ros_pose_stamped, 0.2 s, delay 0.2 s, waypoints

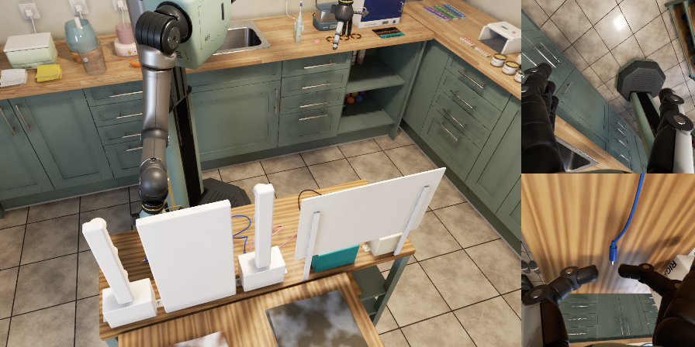R 243 -668 50, -10 -23 -97, 79 -61 6, 22, tips 0 -21 129, 23 102 129, 0 19 131, -23 102 129. L 501 418 276, 0 0 -100, 0 -100 0, 126, tips 0 76 145, 23 -74 147, 0 -74 147, -23 -74 147. Base. Camera 787 -1162 994, -27 67 -70, 92 39 1
right_pose: {position: {x: 0.2426, y: -0.6679, z: 0.0500}, orientation: {x: 0.892, y: 0.434, z: -0.097, w: 0.079}}
right_gripper: {position: 0.0219}
right_thumb: {thumb_x: 0.0000, thumb_y: -0.0205, thumb_z: 0.1289}
right_index: {index_x: 0.0230, index_y: 0.1024, index_z: 0.1294}
right_middle: {middle_x: 0.0000, middle_y: 0.0191, middle_z: 0.1305}
right_ring: {ring_x: -0.0230, ring_y: 0.1024, ring_z: 0.1290}
left_pose: {position: {x: 0.5010, y: 0.4176, z: 0.2757}, orientation: {x: 1.000, y: 0.000, z: -0.001, w: 0.001}}
left_gripper: {position: 0.1261}
left_thumb: {thumb_x: 0.0000, thumb_y: 0.0758, thumb_z: 0.1449}
left_index: {index_x: 0.0230, index_y: -0.0741, index_z: 0.1465}
left_middle: {middle_x: 0.0000, middle_y: -0.0741, middle_z: 0.1465}
left_ring: {ring_x: -0.0230, ring_y: -0.0741, ring_z: 0.1465}
base: {forward: 0.0000, left: 0.0000, turn_left: 0.000}

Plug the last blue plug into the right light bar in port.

right_pose: {position: {x: 0.2382, y: -0.6792, z: 0.0415}, orientation: {x: 0.909, y: 0.397, z: -0.116, w: 0.051}}
right_gripper: {position: 0.0214}
right_thumb: {thumb_x: 0.0000, thumb_y: -0.0204, thumb_z: 0.1289}
right_index: {index_x: 0.0230, index_y: 0.1018, index_z: 0.1290}
right_middle: {middle_x: 0.0000, middle_y: 0.0182, middle_z: 0.1305}
right_ring: {ring_x: -0.0230, ring_y: 0.1022, ring_z: 0.1295}
left_pose: {position: {x: 0.5017, y: 0.4175, z: 0.2754}, orientation: {x: 1.000, y: 0.000, z: -0.001, w: 0.000}}
base: {forward: -0.0003, left: -0.0001, turn_left: 0.000}
